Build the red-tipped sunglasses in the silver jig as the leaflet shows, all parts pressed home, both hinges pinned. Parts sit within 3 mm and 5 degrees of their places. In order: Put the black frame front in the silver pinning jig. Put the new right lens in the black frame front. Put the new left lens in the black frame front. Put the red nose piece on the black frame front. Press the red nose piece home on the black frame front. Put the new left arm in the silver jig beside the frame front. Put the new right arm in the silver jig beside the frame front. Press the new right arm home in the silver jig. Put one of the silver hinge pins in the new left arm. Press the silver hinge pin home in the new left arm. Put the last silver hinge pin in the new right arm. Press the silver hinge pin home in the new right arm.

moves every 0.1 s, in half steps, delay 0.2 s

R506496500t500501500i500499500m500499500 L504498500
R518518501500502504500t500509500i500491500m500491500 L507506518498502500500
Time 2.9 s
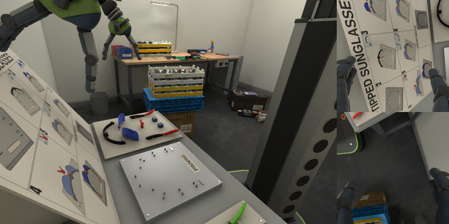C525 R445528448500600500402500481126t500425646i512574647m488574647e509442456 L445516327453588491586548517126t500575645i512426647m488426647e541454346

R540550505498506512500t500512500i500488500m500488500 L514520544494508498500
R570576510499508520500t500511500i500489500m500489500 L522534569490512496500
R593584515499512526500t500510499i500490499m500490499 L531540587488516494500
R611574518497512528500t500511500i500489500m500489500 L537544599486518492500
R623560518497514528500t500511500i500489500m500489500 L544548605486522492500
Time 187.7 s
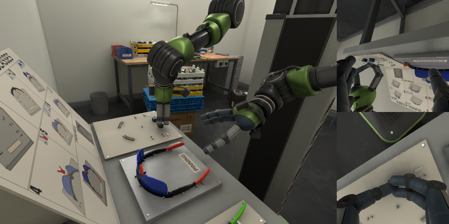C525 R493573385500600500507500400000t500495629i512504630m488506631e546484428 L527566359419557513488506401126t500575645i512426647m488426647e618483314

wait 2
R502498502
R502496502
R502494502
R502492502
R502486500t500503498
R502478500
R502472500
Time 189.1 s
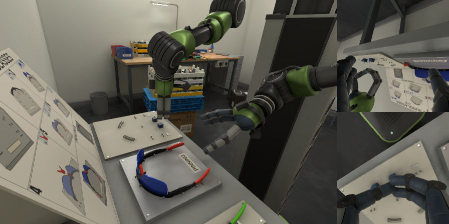C525 R494568385500600500507500400000t500495628i512504630m488506631e547483430 L527566359419557513488506401126t500575645i512426647m488426647e618483314

hold
hold
R501500482498504500500
R503500462496508502500
R504500432494514504500
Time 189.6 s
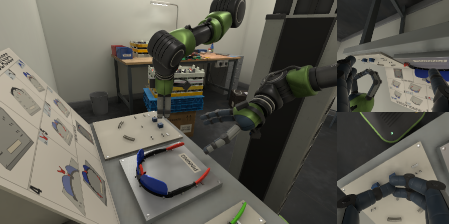C525 R494567385500600500507500400000t500495628i512503630m488505631e547483430 L527566359419557513488506401126t500575645i512426647m488426647e618483314

R505500410492518504500
R506500394490522504500
R506500386488522504500
R506500384488524504500
R506500386486524502500
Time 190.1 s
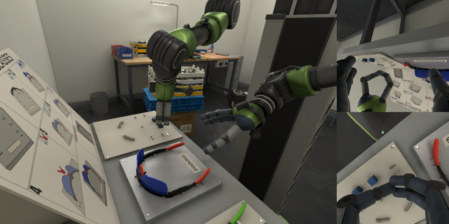C525 R494568371497600496498496400000t500495628i512503630m488505631e541485424 L527566359419557513488506401126t500575645i512426647m488426647e618483314

R504502396488526500500
R501506408490526498500
R495508426494526498500
R494508444496522498500
R497506468498514498500
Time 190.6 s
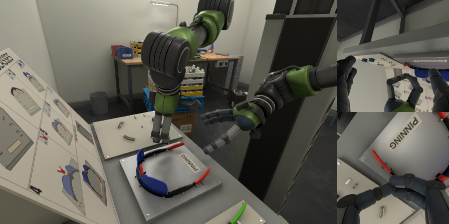C525 R495568348493599489480488403000t500496628i512503630m488505631e532485410 L527566359419557513488506401126t500575645i512426647m488426647e618483314

hold
hold
hold
R498500502502486502500
R496500500504472502500
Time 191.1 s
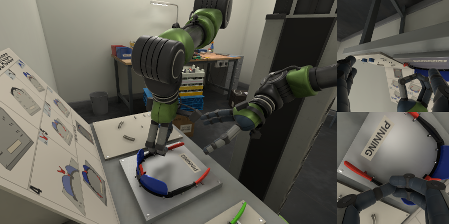C525 R494570340493599488470487406000t500496628i512503630m488505631e529485404 L527566359419557513488506401126t500575645i512426647m488426647e618483314

R496500500506460504500
R496498502506456504500
R498498502508454506500
R498498502508454506500
R498500502508454506500
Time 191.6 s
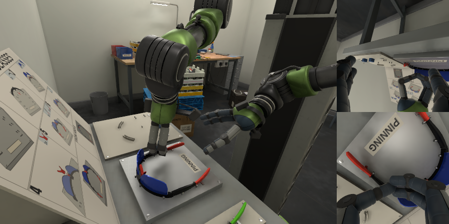C525 R493570340494599490489489401000t500496628i512503630m488505631e529485403 L527566359419557513488506401126t500575645i512426647m488426647e618483314

R496500502506454504500
R496500504508456504500
R496498502508456504500
R498498502508456504500
R498500502506454504500
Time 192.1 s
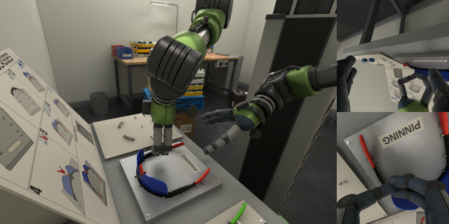C525 R492570340493600493522495403000t500496628i512503630m488505631e530485403 L527566359419557513488506401126t500575645i512426647m488426647e618483314

R498500502506454502500
R496500502506454502500
R496498502506454502500
R496498502506456502500
R496498502506456502500
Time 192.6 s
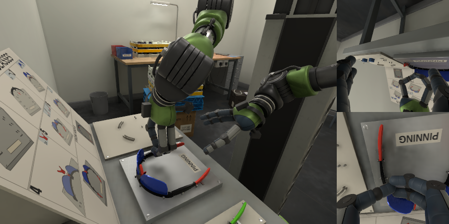C525 R492570341493600496550500413000t500496628i512503630m488505631e531485405 L527566359419557513488506401126t500575645i512426647m488426647e618483314

R496500502508454502500
R496500502508454502500
R498500500506454502500
R498500502506456500500
R496500502506456500500
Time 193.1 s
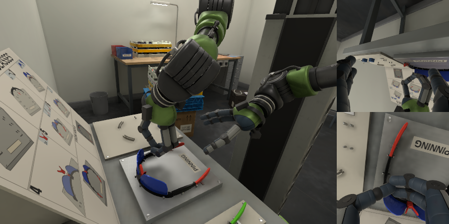C525 R490570341493600500578505437000t500496628i512503630m488505631e532485407 L527566359419557513488506401126t500575645i512426647m488426647e618483314

R496498502506454500500
R496498502506454500500
R496498502506454500500
R496500502506458500500
R498500502504470500500
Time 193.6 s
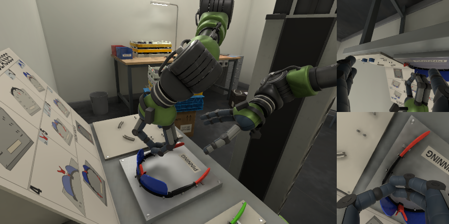C525 R490570341494600502594507467000t500496628i512503630m488505631e533486411 L527566359419557513488506401126t500575645i512426647m488426647e618483314

R500500500502484500500
hold
hold
hold
R496498504510500504500
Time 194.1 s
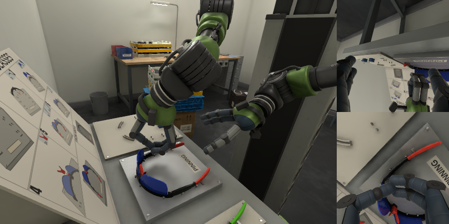C525 R489570341493600504599507486000t500496628i512503630m488505631e534486414 L527566359419557513488506401126t500575645i512426647m488426647e618483314

R490498506518500509500
R486496508526500513500
R486498508527500515500
R488500508526502513500
R488502506522502513500
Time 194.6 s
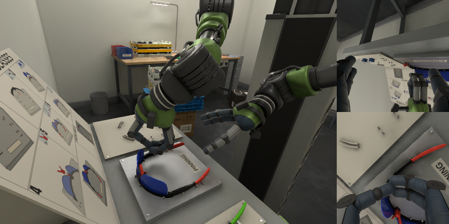C525 R487570342488598514598513487000t500496628i512503630m488505631e533485410 L527566359419557513488506401126t500575645i512426647m488426647e618483314

R492504504516500509500
R496504504
R500504502
hold
hold
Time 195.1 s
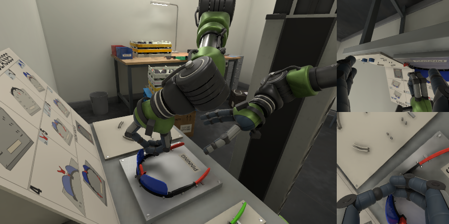C525 R485570343482595527597522489000t500496628i512503630m488505631e531485403 L527566359419557513488506401126t500575645i512426647m488426647e618483314

hold
hold
R500500502
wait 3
R502502502
hold
R502502500
hold
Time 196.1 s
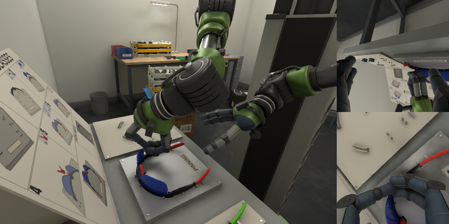C525 R485571344481595527597522489000t500496628i512503630m488505631e531485402 L527566359419557513488506401126t500575645i512426647m488426647e618483314

hold
hold
R502500502
R502502502
R502504502
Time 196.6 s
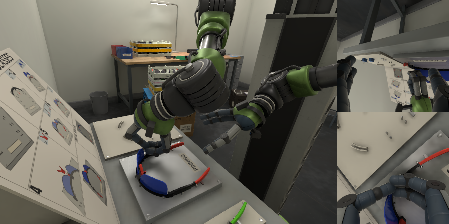C525 R485571343481595527597522489000t500496628i512503630m488505631e531485402 L527566359419557513488506401126t500575645i512426647m488426647e618483314

R500504502
hold
hold
hold
R502502502
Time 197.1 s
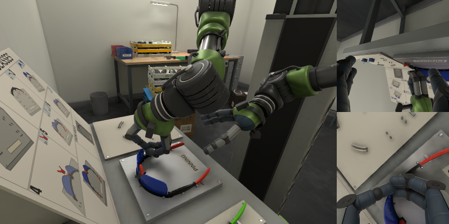C525 R485572343481595527597522489000t500496628i512503630m488505631e531485402 L527566359419557513488506401126t500575645i512426647m488426647e618483314

R502504502
R502506502
R500506502
hold
hold
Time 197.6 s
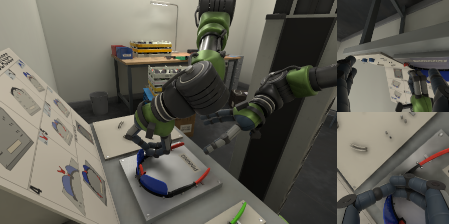C525 R485572343481595527597522489000t500496628i512503630m488505631e531485402 L527566359419557513488506401126t500575645i512426647m488426647e618483314

hold
R500504502
hold
R502506502
R502506502
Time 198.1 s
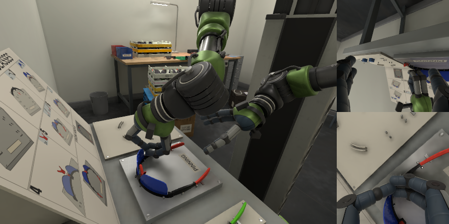C525 R485572343481595527597522490000t500496628i512503630m488505631e531485401 L527566359419557513488506401126t500575645i512426647m488426647e618483314

hold
R500506502
hold
hold
hold
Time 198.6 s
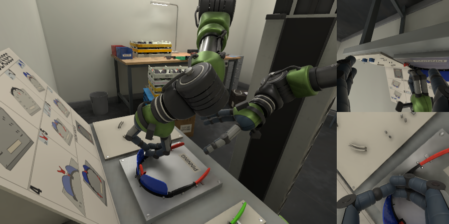C525 R485573343481595527597522490000t500496628i512503630m488505631e531485401 L527566359419557513488506401126t500575645i512426647m488426647e617483314

R502502502
Rt500502500i500498499m500496498
Rt500501500i500499500m500499500
Rt500499500i500501500m500501500
R500502502t500498500i500502500m500503500
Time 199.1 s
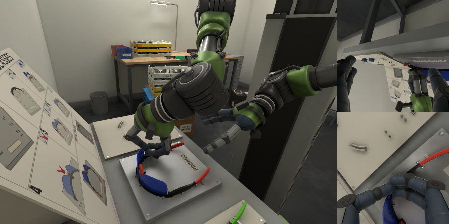C525 R485573343481595527597522489000t500496628i512503630m488505631e531485401 L527566359419557513488506401126t500575645i512426647m488426647e618483314

Rt500496500i500504500m500504500
R500500502t500495500i500505500m500505500
Rt500491501i500508500m500508500
Rt500491502m500506500
Rt500495502i500504501
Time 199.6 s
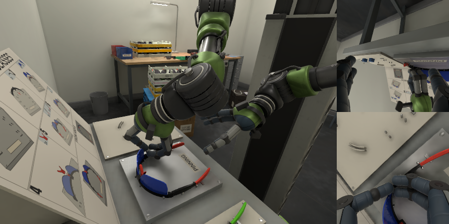C525 R485573344481595527597522490000t500492627i512507630m488508631e531485401 L527566359419557513488506401126t500575645i512426647m488426647e618483314

Rt500499501m500501500
hold
R502492502
R502486502498500498500
R500482502492500494500
R500484504486500488500
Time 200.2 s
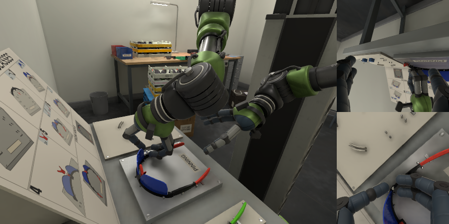C525 R485573344481595527597522489011t500485629i512513631m488514630e531485401 L527566359419557513488506401126t500575645i512426647m488426647e618483314

R500490504475500483500
R500492504469500479500
R500496504467500477500
R500496504467500479500
R500496504475500485500
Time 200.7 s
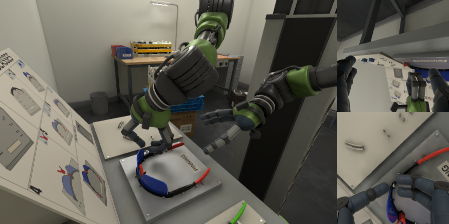C525 R485570344492599513599510487011t500485629i512513631m488514630e532485409 L527566359419557513488506401126t500575645i512426647m488426647e618483314

hold
hold
hold
hold
R494502504
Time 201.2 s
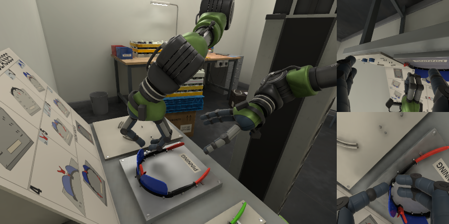C525 R485570344500600500599500486011t500485629i512513631m488514630e535486416 L527566359419557513488506401126t500575645i512426647m488426647e618483314

R488502510
R484504513
R488508510
R494510506
R498510504
R500508502
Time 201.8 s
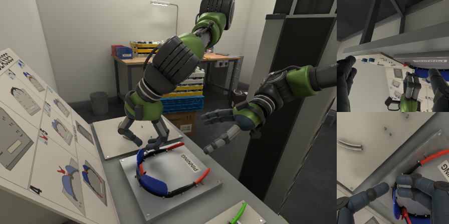C525 R483571345500600500599500486011t500485629i512513631m488514630e535486416 L527566359419557513488506401126t500575645i512426647m488426647e618483314

R502508504
R502510504
R502512504
R502514504m500501503
R502516504m500502504
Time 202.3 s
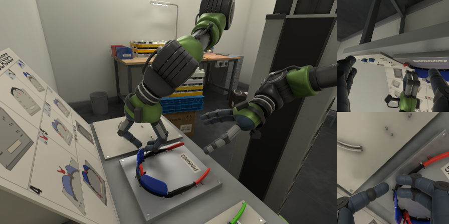C525 R483572345500600500599500487010t500485629i512513631m488513629e535486416 L527566359419557513488506401126t500575645i512426647m488426647e618483314

R500518504
R500520506m500503506
Rm500505507
Rm500505509
Rm500506510
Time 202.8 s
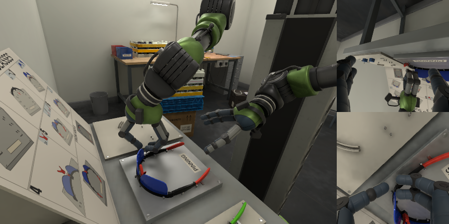C525 R483573345500600499599500487010t500485629i512513631m488511626e535485416 L527566359419557513488506401126t500575645i512426647m488426647e618483314

Rm500507511
Rm500508511
R498516506m500509512
R498510504m500510512
R498504504504502500500m500511512
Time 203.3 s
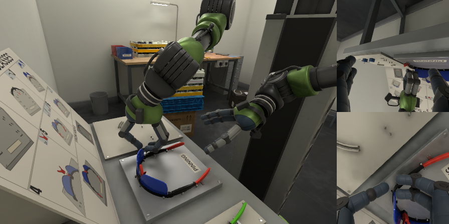C525 R483573345500600498599500487009t500485629i512513631m488511626e535486416 L527566359419557513488506401126t500575645i512426647m488426647e617483314

R500498500m500511512
R504492496m500510508
R514492492
R520494487m500509504
R518496489m500507502
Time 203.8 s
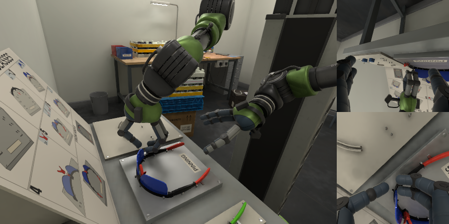C525 R483572345500600499599500486011t500485629i512513631m488514634e535486416 L527566359419557513488506401126t500575645i512426647m488426647e617483314

R510496494m500496495
Rm500493493
Rm500493494
hold
hold
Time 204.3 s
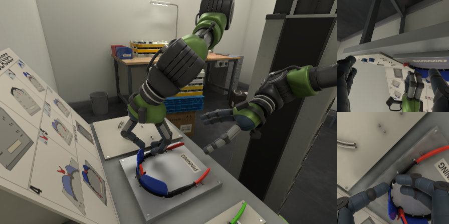C525 R485571343500600500599500486013t500485629i512513631m488517634e534486415 L527566359419557513488506401126t500575645i512426647m488426647e618483314

R502484502t500498500i500503500m500502499
R502468506500502500500
R503464522500514500500m500502500
R502470544500526500500
R502484560500538500500
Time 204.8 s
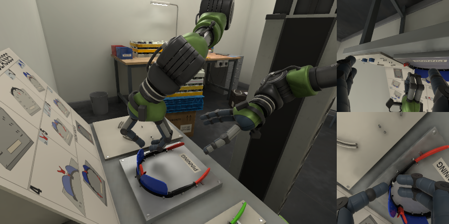C525 R485569343500600500599500486014t500484629i512515631m488515630e535486416 L527566359419557513488506401126t500575645i512426647m488426647e618483314

R502492568500542500500
R504498570500544500500
R504498568500544500500
R504500570502544500500
R502500568502544500500
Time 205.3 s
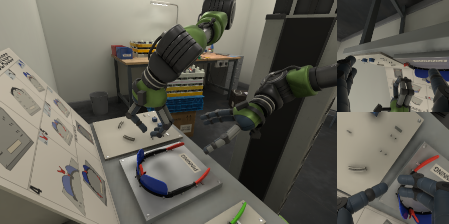C525 R486565353500600500594500465015t500483629i512516631m488516631e538485423 L527566359419557513488506401126t500575645i512426647m488426647e618483314

R502500570502544500500
R502500568500544500500
R504500570500544500500
R504500570500544500500
R504500570502544500500
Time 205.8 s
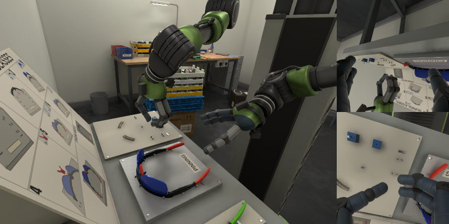C525 R486565369500600500576500435015t500483629i512516631m488516631e542484428 L527566359419557513488506401126t500575645i512426647m488426647e618483314

R502500568502544500500
R504500568502544500500
R502500568500544500500
R504504568500544500500
R504512566500540500500
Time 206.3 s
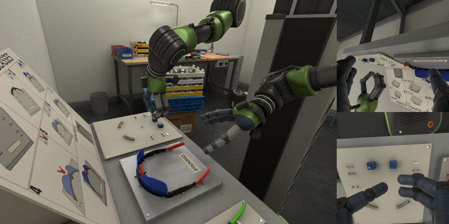C525 R487565384500600500551499414015t500483629i512516631m488516631e548483431 L527566359419557513488506401126t500575645i512426647m488426647e618483314

R504524548502530502500
R501534528502518500500
R500530510
hold
R500504500
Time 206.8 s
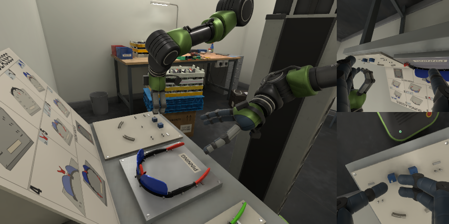C525 R487569395500600500527500404015t500483629i512516631m488516631e553482431 L527566359419557513488506401126t500575645i512426647m488426647e618483314

hold
hold
R502506502t500501499i500499499m500499499
R502512500500500502500t500504498i500496498m500496498
R500514500t500501499i500498499m500499499
R500514500t500504498i500496499m500497499
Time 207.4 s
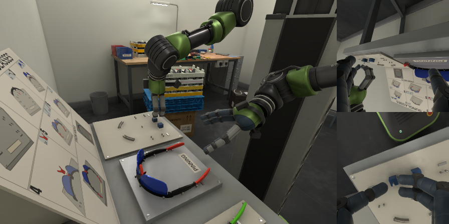C525 R487571396501600500526500403015t500484629i512515630m488515630e553482430 L527566359419557513488506401126t500575645i512426647m488426647e618483314

R500512500t500500501i500500501m500500501
R502510500t500501500i500499500m500499500
R502506500t500498502i500501501m500501501
Rm500500501
Rt500499501
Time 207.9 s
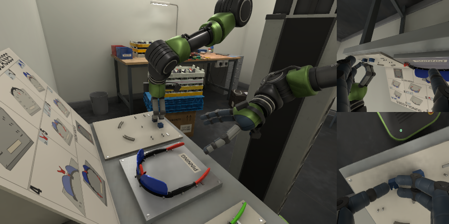C525 R487574396500600500526500403010t500486628i512513630m488513630e552483429 L527566359419557513488506401126t500575645i512426647m488426647e618483314

Rt500502500i500498500m500497500
Rt500503499i500498499m500498499
Rt500502500i500498500m500498500
Rt500503498i500498499m500498499
Rt500499501i500501501m500500501
Rt500503499i500498499m500498499
Rt500499501i500501500m500501500
Rt500500501i500500501m500500501
Rm500501501
hold
hold
R500500500
R498500500
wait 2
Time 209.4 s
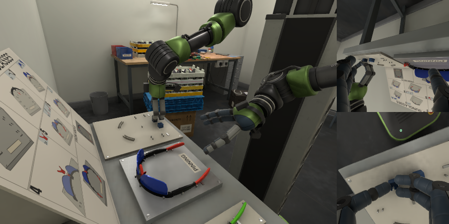C525 R487574396500600500526500403006t500488629i512511631m488511631e552483429 L527566359419557513488506401126t500575645i512426647m488426647e618483314

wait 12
R502498500
hold
hold
hold
Rt500505500i500495500m500495500
hold
Rt500505500i500494500m500495500
Rt500501499i500499499m500499499
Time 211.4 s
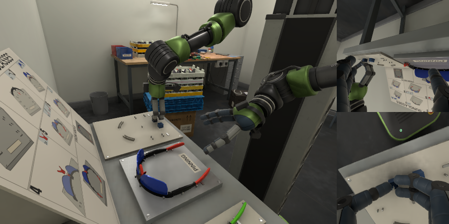C525 R487574396500600500526500403002t500490630i512509631m488509631e552483429 L527566359419557513488506401126t500575645i512426647m488426647e618483314

Ri500500499m500499499
Rt500501499i500499499m500498499
hold
Rm500499500
Rt500501500
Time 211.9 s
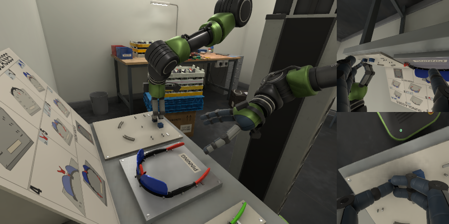C525 R487574396500600500526500403000t500493629i512506630m488507630e552483429 L527566359419557513488506401126t500575645i512426647m488426647e618483314

hold
hold
hold
R502496502
hold
R502494500
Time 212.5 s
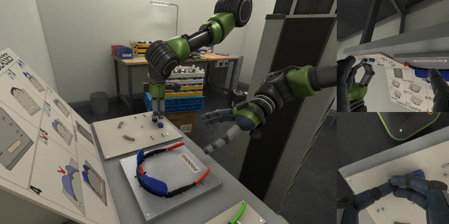C525 R487574396500600500526500403000t500493629i512505630m488507631e552483429 L527566359419557513488506401126t500575645i512426647m488426647e618483314

hold
hold
hold
Rm500498499
Rt500502499
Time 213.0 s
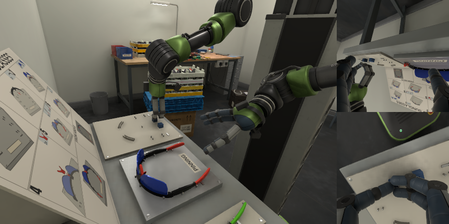C525 R487573396500600500526500403000t500493629i512505630m488507631e552483430 L527566359419557513488506401126t500575645i512426647m488426647e618483314

hold
hold
Rt500502499i500499500m500497499
hold
hold
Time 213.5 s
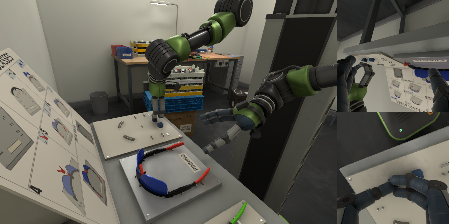C525 R487573395500600500526500403000t500494629i512505630m488506631e552483430 L527566359419557513488506401126t500575645i512426647m488426647e618483314

Rt500503499i500498499m500497498
hold
Ri500498499m500496498
Rt500503498i500498499
hold
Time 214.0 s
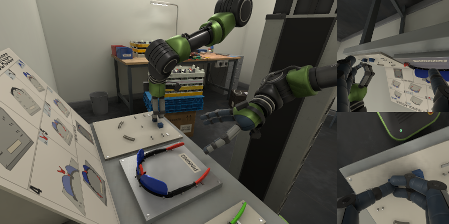C525 R487573395500600500526500403000t500495629i512504630m488506631e552483430 L527566359419557513488506401126t500575645i512426647m488426647e618483314

Rm500497498
hold
hold
Rt500504498i500497499m500496498
Rm500496497
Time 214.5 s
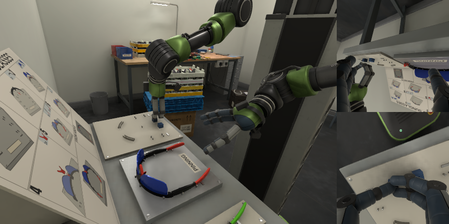C525 R487573395500600500526500403000t500495628i512504630m488506631e552483430 L527566359419557513488506401126t500575645i512426647m488426647e618483314

hold
Rm500495497
hold
hold
R502498502
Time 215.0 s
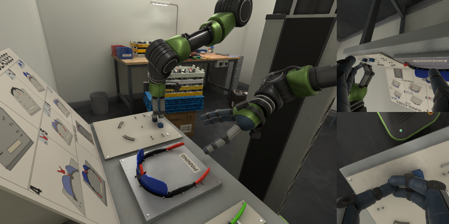C525 R487573395500600500526500403000t500495628i512504630m488506631e552483430 L527566359419557513488506401126t500575645i512426647m488426647e618483314

hold
R502494502
R502492502
R502486502
R502478502
R500472500
